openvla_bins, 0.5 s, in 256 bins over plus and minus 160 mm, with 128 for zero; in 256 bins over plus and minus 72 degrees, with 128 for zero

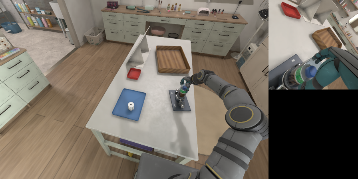R 350 -16 826, 1 69 73, -13 -72 68, 66, tips 12 0 105, 18 79 105, 4 78 105. Base. Head 16 48. Camera 1554, 0 -67 -74

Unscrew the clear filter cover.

129 126 127 129 198 205 209 128 128 128 128 127 128 128 127 128 128 128 128 128 128
